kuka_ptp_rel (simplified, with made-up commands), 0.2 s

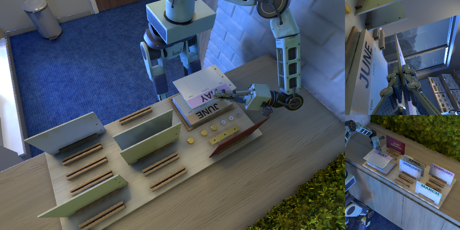R joints -27 79 -22 65 -33 109 54, 457 -76 118, -55 -83 0, -2 1 100, 3. Torso joints 390. Base. Camera 723 -443 687, -41 26 -87, 49 87 3

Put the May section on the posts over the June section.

PTP_REL {A1 0.38, A2 1.82, A3 0.37, A4 -2.25, A5 0.11, A6 0.90, A7 -0.76}
GRIP(0.0)
